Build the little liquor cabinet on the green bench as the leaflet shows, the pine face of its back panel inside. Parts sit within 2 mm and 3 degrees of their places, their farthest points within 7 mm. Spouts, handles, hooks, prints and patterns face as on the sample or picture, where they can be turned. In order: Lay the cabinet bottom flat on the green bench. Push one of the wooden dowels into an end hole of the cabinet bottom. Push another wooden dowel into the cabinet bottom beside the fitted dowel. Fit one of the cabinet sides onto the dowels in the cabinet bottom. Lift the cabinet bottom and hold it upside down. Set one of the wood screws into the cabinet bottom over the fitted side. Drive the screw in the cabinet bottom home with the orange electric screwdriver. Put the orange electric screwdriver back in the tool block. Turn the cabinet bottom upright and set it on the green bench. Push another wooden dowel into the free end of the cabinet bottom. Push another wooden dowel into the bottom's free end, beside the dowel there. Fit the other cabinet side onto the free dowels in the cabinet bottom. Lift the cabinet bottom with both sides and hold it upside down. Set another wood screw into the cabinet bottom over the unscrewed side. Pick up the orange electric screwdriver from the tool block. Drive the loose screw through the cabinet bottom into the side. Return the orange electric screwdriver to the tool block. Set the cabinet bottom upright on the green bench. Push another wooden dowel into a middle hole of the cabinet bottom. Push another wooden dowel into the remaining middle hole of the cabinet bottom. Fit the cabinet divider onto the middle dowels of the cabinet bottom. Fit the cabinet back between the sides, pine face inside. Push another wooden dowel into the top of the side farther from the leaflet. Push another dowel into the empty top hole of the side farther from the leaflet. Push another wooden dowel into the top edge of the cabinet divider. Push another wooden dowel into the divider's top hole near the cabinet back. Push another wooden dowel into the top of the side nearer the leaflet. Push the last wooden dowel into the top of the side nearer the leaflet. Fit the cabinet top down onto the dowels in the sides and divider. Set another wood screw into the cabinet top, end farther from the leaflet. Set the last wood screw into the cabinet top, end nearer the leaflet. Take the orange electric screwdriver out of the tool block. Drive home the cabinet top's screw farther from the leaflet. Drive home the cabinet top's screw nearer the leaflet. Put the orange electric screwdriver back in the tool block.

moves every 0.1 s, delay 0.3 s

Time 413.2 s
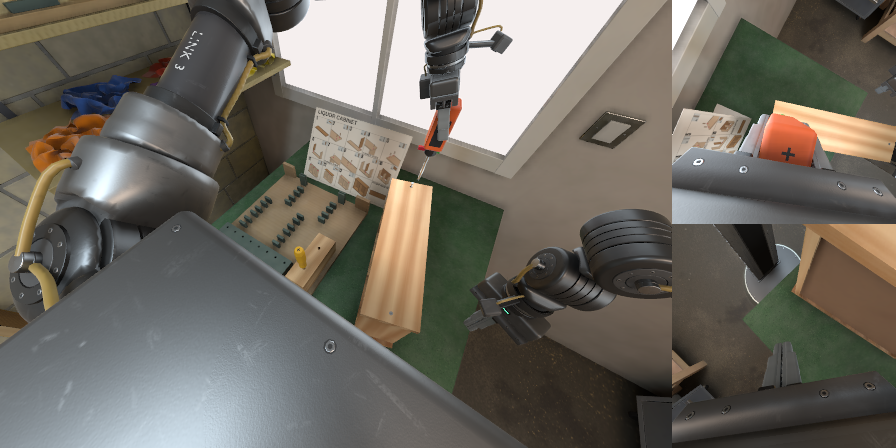C556 R572634274478597488453500588000e636549250 L560576364532594490470500405042e478512353 E534555

L496505500
L499505499
L500504499
L500506500
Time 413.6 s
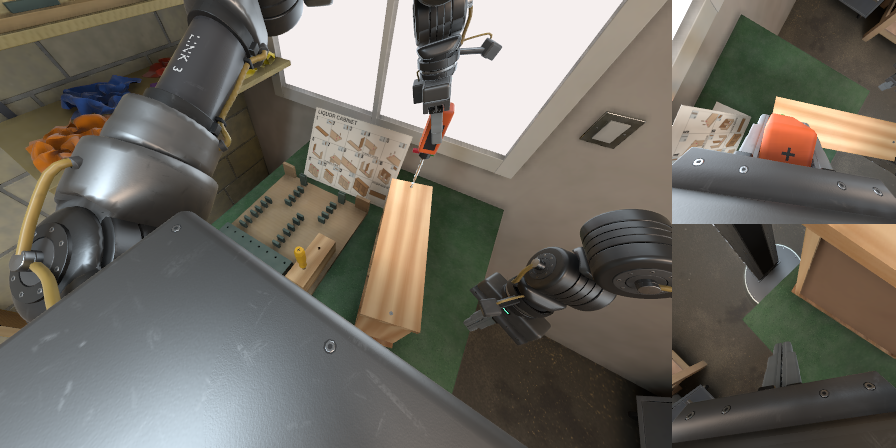C556 R572634274478597488453500588000e636549250 L558579365532594490470500405042e476514355 E534555

L499508500499500500500
L499509501
hold
L500508500
